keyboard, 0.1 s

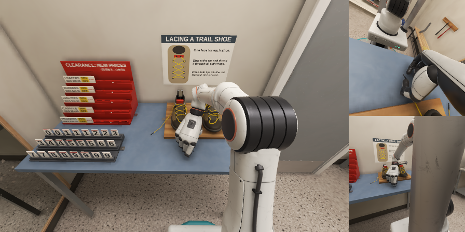R 86 590 444, -1 100 -1, -45 -1 -89, 9, tips 24 45 155, 25 88 156, 9 62 99, -14 59 86, -31 56 78. Base. Camera 587, 0 63 78, 100 0 0

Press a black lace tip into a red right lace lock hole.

> a3 r3 w2 z4 thumb 0 2 0 middle 0 -1 3 ring 0 0 1 little 0 -1 2
